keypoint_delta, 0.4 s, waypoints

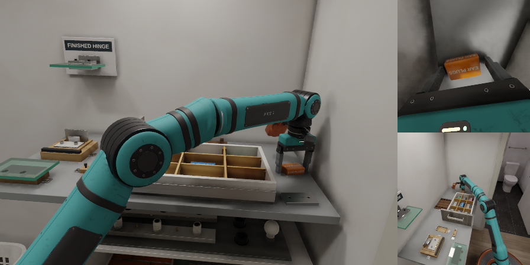R 333 383 777, 0 100 0, -97 0 -23, 94. Base. Camera 398, 1 32 95, 100 -3 0

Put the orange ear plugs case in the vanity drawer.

R499501500472499494529499507 B500500500
